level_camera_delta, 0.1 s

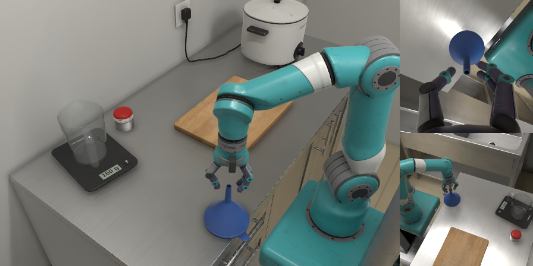R 65 656 581, -1 100 0, 100 1 0, 36, tips 0 -26 122, 10 25 123, -10 25 123. Camera 1694, 0 65 76, 100 0 0

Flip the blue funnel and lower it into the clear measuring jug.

R517476487501500499503t500499500i500502500m500502500
